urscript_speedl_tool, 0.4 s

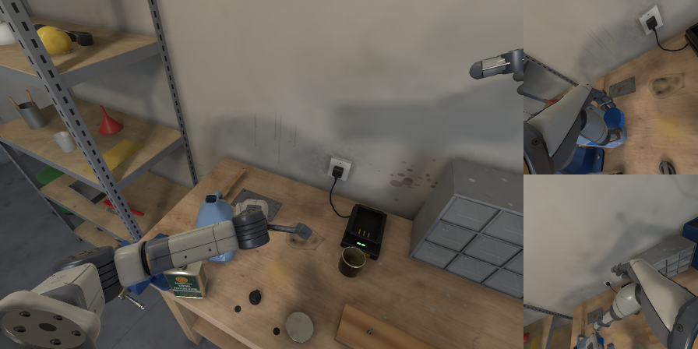R 249 90 263, -52 50 69, 83 14 53, 96, tips 15 -12 123, 21 106 124, 4 106 125, -13 107 122, -28 104 102. L -12 559 404, -7 99 13, -6 13 -99, 39, tips 15 -18 124, 24 -72 125, 6 -73 125, -9 -41 57, -22 -41 51. Camera 761, 0 67 74, 100 0 0

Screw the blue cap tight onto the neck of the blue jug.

speedl(in_tool([0.000, 0.000, 0.000, 0.00, 0.00, 0.00]), a=5) # right
rq_move(0) # right
set_thumb([0.000, 0.000, 0.000]) # right
set_index([0.000, 0.000, 0.000]) # right
set_middle([0.000, 0.000, 0.000]) # right
set_ring([0.000, 0.000, 0.000]) # right
set_little([0.000, 0.000, 0.000]) # right
speedl(in_tool([-0.099, -0.150, -0.146, -0.07, -0.08, 0.38]), a=5) # left
rq_move(191) # left
set_thumb([0.002, -0.003, 0.000]) # left
set_index([0.000, 0.000, 0.000]) # left
set_middle([0.000, 0.000, 0.000]) # left
set_ring([-0.002, -0.002, -0.002]) # left
set_little([0.000, 0.000, 0.000]) # left
